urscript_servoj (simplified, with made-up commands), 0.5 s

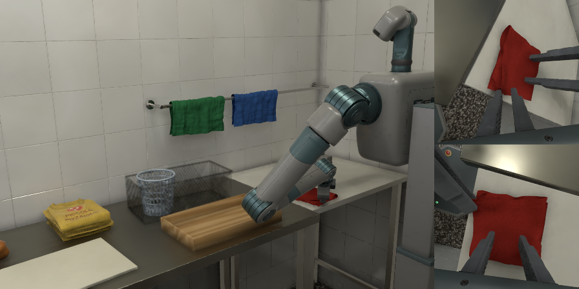R joints 73 25 -101 112 68 -79 -10, 487 -63 42, 0 0 -100, 98 19 0, 49. L joints 26 33 -79 135 2 -71 133, 395 -15 38, 49 -51 -71, 49 -51 71, 18. Torso joints 885. Base. Camera -841 1286 710, 83 -51 -24, -53 -85 -2
right: servoj([1.2789, 0.4342, -1.7692, 1.9472, 1.1915, -1.3844, -0.1807])
right: rq_move(158)
left: servoj([0.4484, 0.5830, -1.3787, 2.3631, 0.0386, -1.2348, 2.3239])
left: rq_move(219)
set_torso([0.885])
set_base([0.000, 0.000, 0.0000])

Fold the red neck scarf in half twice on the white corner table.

right: servoj([1.2781, 0.4340, -1.7696, 1.9465, 1.1909, -1.3838, -0.1810])
left: servoj([0.4450, 0.5777, -1.3744, 2.3675, 0.0356, -1.2474, 2.3276])
left: rq_move(231)
set_base([0.000, 0.000, 0.0001])
